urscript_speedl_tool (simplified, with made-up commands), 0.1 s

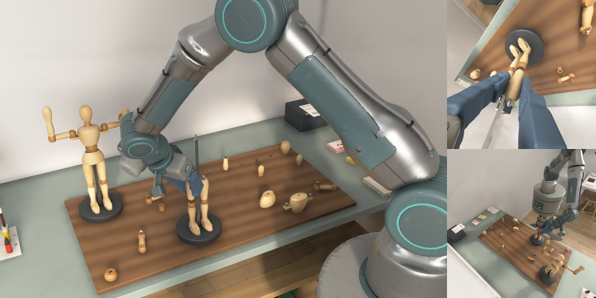R -90 689 974, 33 83 44, -87 8 49, 23. Camera 844, 0 51 86, 100 0 0

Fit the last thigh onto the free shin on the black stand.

speedl(in_tool([0.012, 0.003, 0.017, 0.00, 0.00, 0.00]), a=5)
rq_move(208)
